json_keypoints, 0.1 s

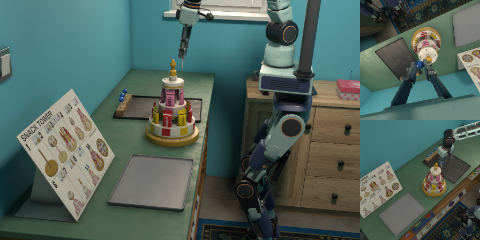R 398 302 1122, 18 -9 -98, -1 100 -9, 22. Base. Camera 4 1904 1518, 22 -90 -39, -97 -25 2
{"arm": {"points": [376.6, 312.7, 1239.8, 398.2, 280.7, 1124.3, 397.7, 322.9, 1120.3]}, "base": [0.0, 0.0, 0.000]}

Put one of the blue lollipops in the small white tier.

{"arm": {"points": [370.1, 335.9, 1211.8, 392.6, 307.2, 1095.9, 391.8, 344.7, 1092.6]}}
